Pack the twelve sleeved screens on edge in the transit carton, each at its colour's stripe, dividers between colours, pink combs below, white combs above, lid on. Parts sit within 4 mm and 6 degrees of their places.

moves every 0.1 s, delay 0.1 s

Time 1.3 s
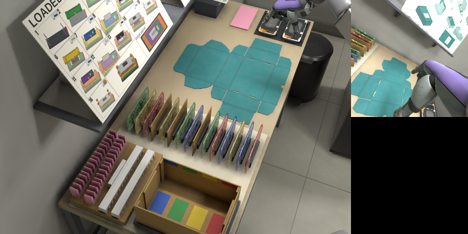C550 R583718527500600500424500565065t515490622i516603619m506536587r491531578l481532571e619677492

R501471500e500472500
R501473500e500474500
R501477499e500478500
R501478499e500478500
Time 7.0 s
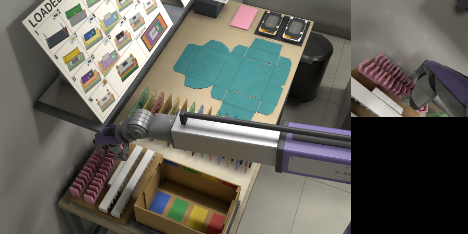C550 R443771435495600502406495535015t515524622i515572623m506536587r491531578l482532570e497719421

hold
hold
R502498500
hold
hold
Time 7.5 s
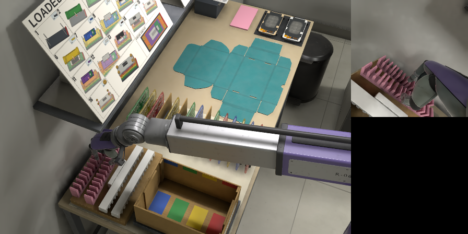C550 R441773433495600502406494534015t515524622i515572623m506536587r491531578l482532570e495721420

hold
R502497501
hold
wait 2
R503506500
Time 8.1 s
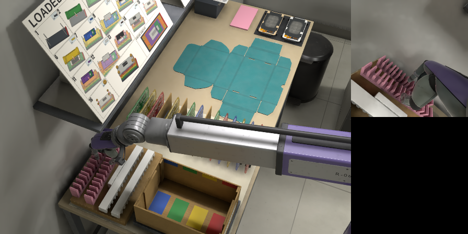C550 R441773434495600502406494534015t515524622i515572623m506536587r491531578l482532570e496720420

R504513500501500501500
R503517500
R502515500t500502500i500494500
R501510500t500505500i500491499
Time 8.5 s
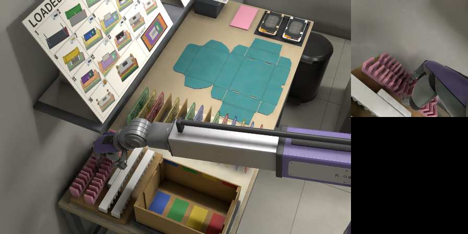C550 R442778434494600503406493534015t515524622i515572623m506536587r491531578l482532570e496724419

Rt500505500
R501500500t500505500i500494499
Rt500502499i500499500r500500499
Rt501506498i501495499m500500498r500499498l501500499
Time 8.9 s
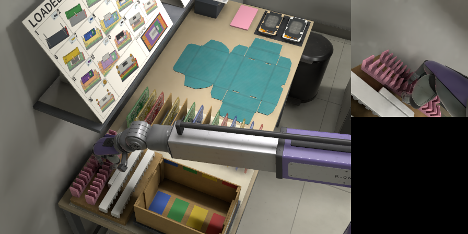C550 R442780434494600503406493534008t515527622i515564622m506536587r491531578l482532570e496727419

Rt501510496i501490498m500498496r500499496l501499496
Rt501511496i502488497r500499496l502499496
Rm500498496r500499496l502499496
Rt501510497m501498496r500499496l502500496
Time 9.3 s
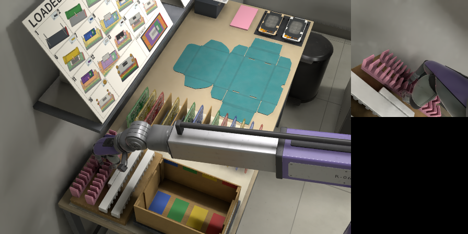C550 R442780434494600503406493534004t515529621i516563622m506534584r492530575l483531567e496727419

Rm501498496r500499496l501499496
Ri501491498m501499496r500499496l501499496
Rm500499496r500499496l500499496
Rm500499496r500499496
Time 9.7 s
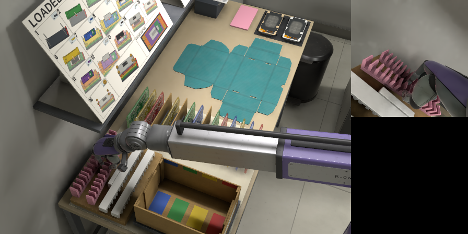C550 R442780434494600503406493534002t515530621i516561622m507533579r492529571l484530562e496727419

R502494500m500499496r500499496l500500498
R502485500m500499496r500499496l501501498
R504475499
R506468498500499499500m500500497r500500497l500501499
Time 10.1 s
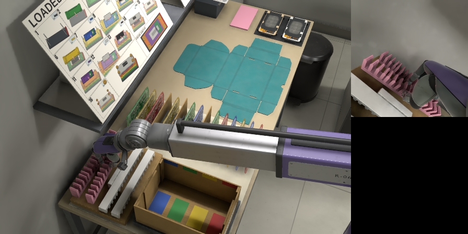C550 R442777433494600503406493534001t515530621i516561622m507532574r492528567l484530558e497725419

R513465494500496499500
R523463490499491500500
R531465487500486500500m500501498r500501497
R533469486500482500500
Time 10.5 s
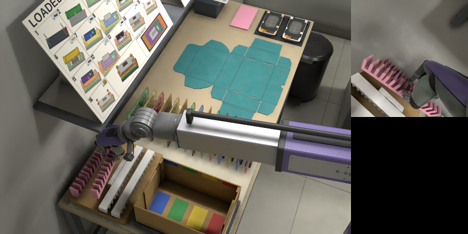C550 R448763431494600502404494527001t516531621i516561622m507532572r492528566l483531557e502714419

R530475487500480500500
R528480488499479500500
R527485488499479500500
R526490485498479502500
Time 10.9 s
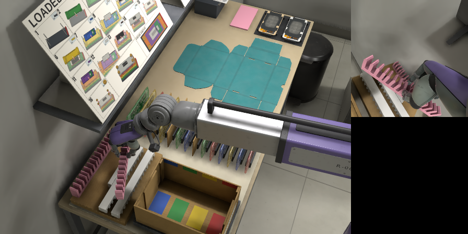C550 R460754425494600501400494500001t516531621i516561622m507533571r492529564l483531557e514705420

R526494482498480503500
R526497480497480504500
R527499477497480505500
R527500477496480506500
